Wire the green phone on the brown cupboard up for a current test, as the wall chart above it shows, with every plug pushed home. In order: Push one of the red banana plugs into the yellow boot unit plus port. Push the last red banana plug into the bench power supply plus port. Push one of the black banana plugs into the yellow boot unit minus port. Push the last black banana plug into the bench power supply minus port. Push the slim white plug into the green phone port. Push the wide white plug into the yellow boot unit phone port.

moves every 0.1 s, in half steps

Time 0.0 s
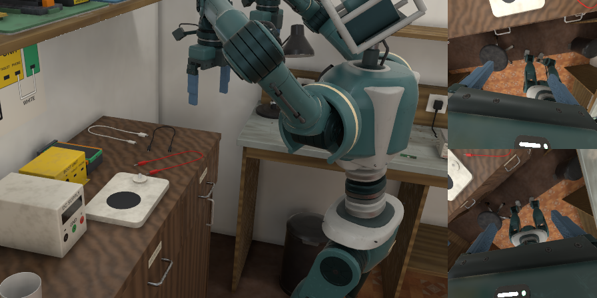C526 R533584584499600500558501581110e580562634 L498594518500600501559499581110e515548445

hold
B501500504
B502500514
B504500527
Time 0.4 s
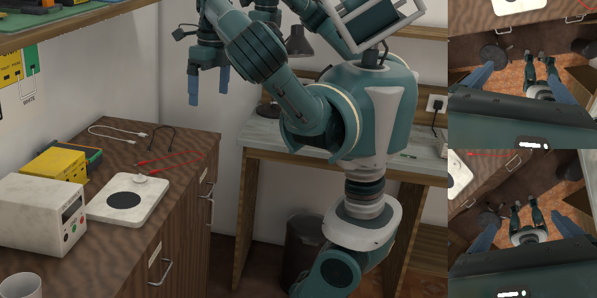C526 R532584583499600499556501583110e578562634 L497594516500600501557499583110e516548444

B506500540
B507501552
B508501561
B510501568
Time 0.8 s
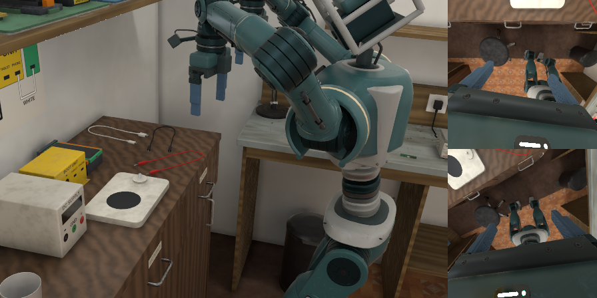C526 R520584572499600499542501591110e560562631 L498594500500600501542499591110e527548434

B511500573
B511501575
B510501574
B510501570
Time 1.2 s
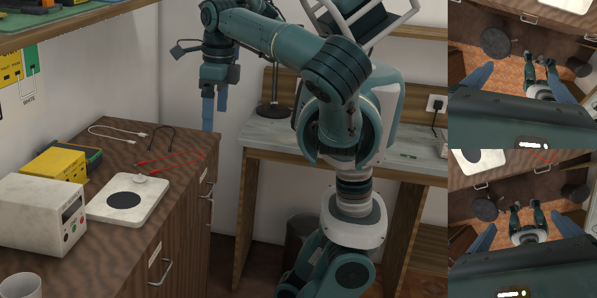C526 R508584556500600499521501598110e534562622 L502594480500600501521499598110e546548422

B509500564
B508500556
B506500546
B504501533
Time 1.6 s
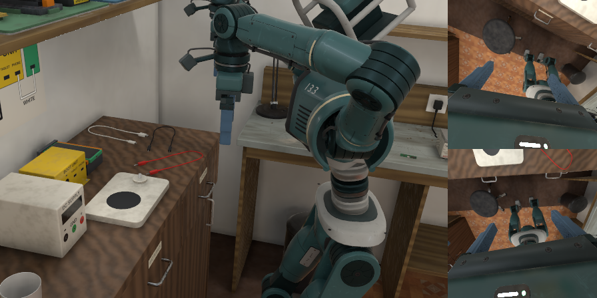C526 R502584543500600499505501600110e516562611 L508594467500600501505499600110e562548416

B503501519
B501500509
B501499509
B502498520
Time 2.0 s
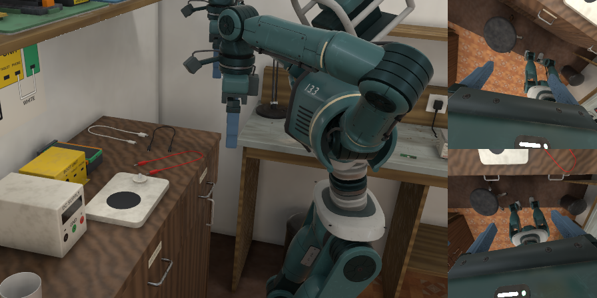C526 R501584540500600499501501600110e511562608 L510594465500600501501499600110e566548415

B504497535
B506497548
B508496558
B508495566
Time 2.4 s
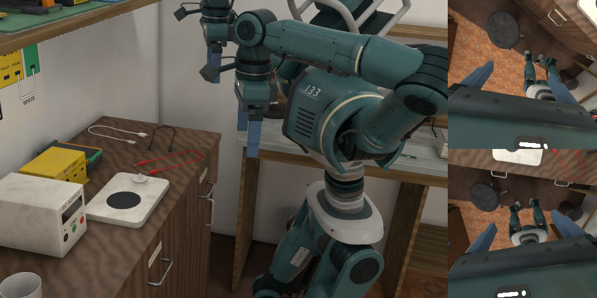C526 R498584527500600499486501599110e499562598 L518594455499600501486499599110e579548414

B509495572
B509495575
B509495574
B509495573
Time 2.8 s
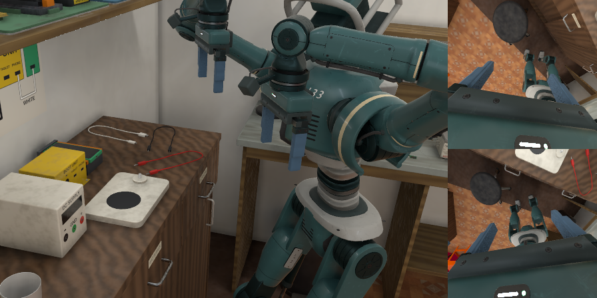C526 R497584509500600499464501593110e483562579 L533594443499600501464499593110e601548417

B508495569
B507495562
B506496553
B505497542
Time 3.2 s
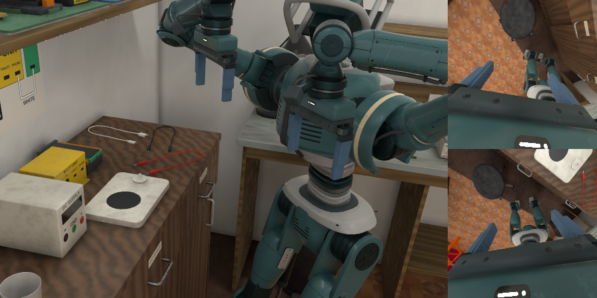C526 R500584496500600499448501585110e473562560 L547594437499600501448499586110e619548424

B504498529
B502499515
hold
hold
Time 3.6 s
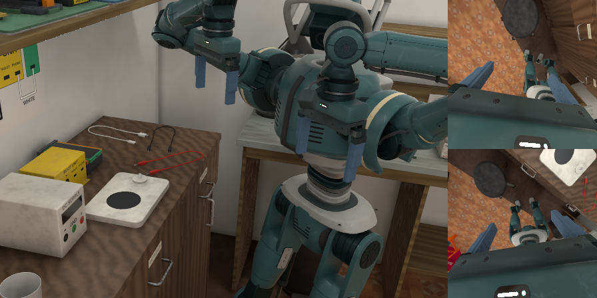C526 R500584492500600499445501583110e470562554 L550594435499600501445499584110e624548426

hold
hold
hold
hold
R502502501500502496500
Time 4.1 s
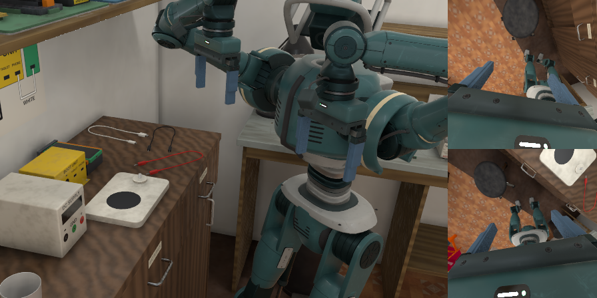C526 R500584492500600499445501583110e470562554 L550594435499600501445499584110e624548426

R506506501497506489500
R511510501494510481500e488512519
R514510503494512472500e485516526
R519510503494516463500e480524530
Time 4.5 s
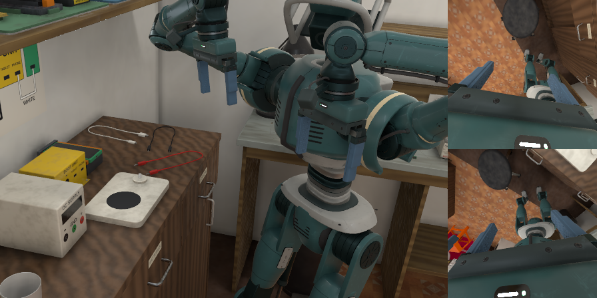C526 R503586493517598495453513587110e468564557 L550594435499600501445499584110e624548426

R523508503493524456500e476532537
R527504505493530447500e476536546
R529494506495534439500e476542555
R527484505496540433500e478548561
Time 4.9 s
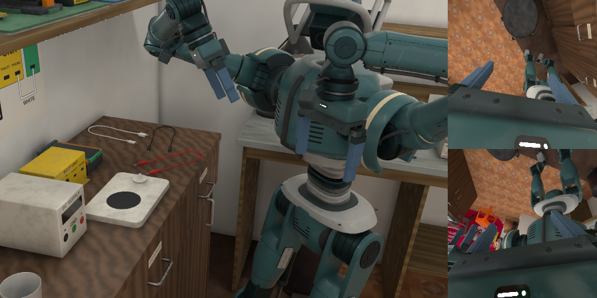C526 R509585494553583483484530594110e463572567 L550594435499600501445499584110e624548426

R521470504501544424500e481552569
R510458503506548418500e485554573
R494446499510554411500e492554581
R472438497516558403500e499556585
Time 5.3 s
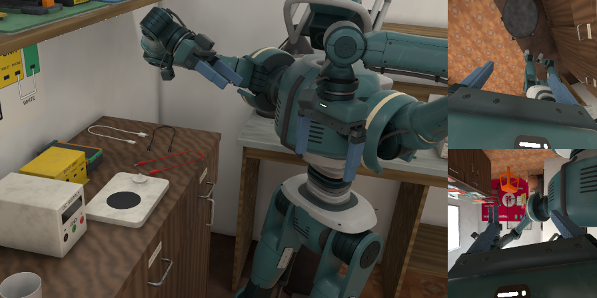C526 R509576494582540458538518591110e460583583 L550594435499600501445499584110e624548426

R445436497522558396500e508556594
R418440498524560391500e518552597
R389454502527560386500e527550597
R363472508532558381500e535544594
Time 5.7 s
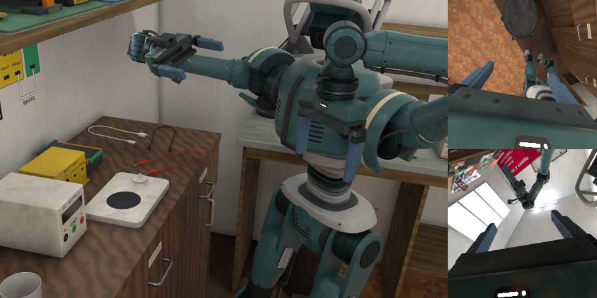C526 R489564494565486426563454563110e463594603 L550594435499600501445499584110e624548426

R342500518533558378500e546534595
R332532531532558377500e554524593
R328566547530560376500e560510589
R338596565529558378500e566504581
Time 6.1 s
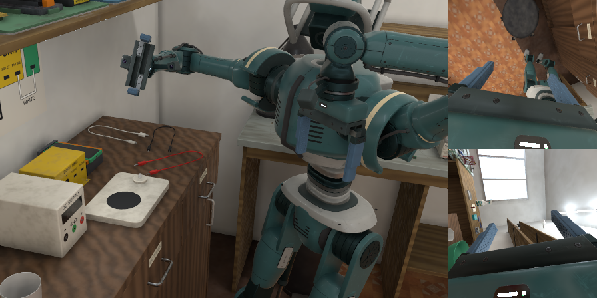C526 R453574502504473404511404527110e474599623 L550594435499600501445499584110e624548426

R355624585526558379500
R382644603524560382500
R414656615523560388500
R444662626522560392500
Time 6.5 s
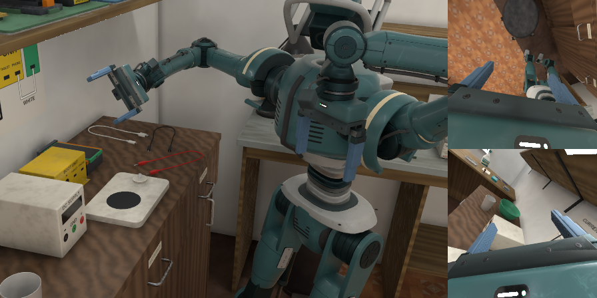C526 R430606526452512413440423522110e490597639 L550594435499600501445499584110e624548426

R478658630520558400500
R507646627518556408500
R529628623518556417500
R544608615517552428500
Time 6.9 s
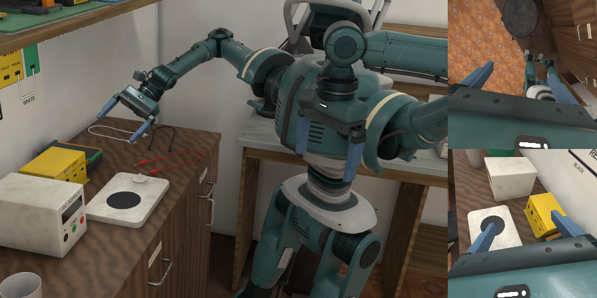C526 R432636553444558441418469548110e503590646 L550594435499600501445499584110e624548426

R554590604515548436500
R557572590513544444500
R555554573512538455500
R549538559511530465500
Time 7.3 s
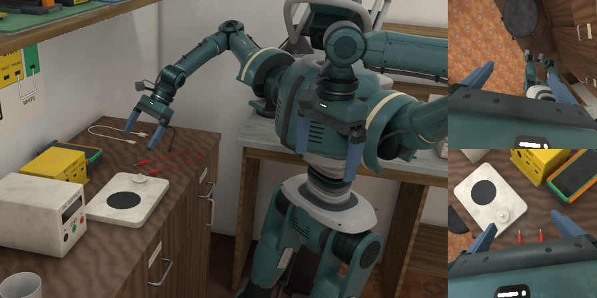C526 R444650572457582463429495571110e512583649 L550594435499600501445499584110e624548426

R538526544509522473500
R527518530506516480500
R515508514503508490500
R504502505502502496500
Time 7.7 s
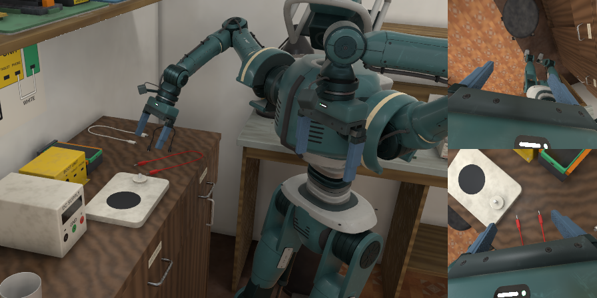C526 R450653578464588470437500577110e515580649 L550594435499600501445499584110e624548426

R500500500
hold
hold
R490512515500500500460
R482526531502500496460
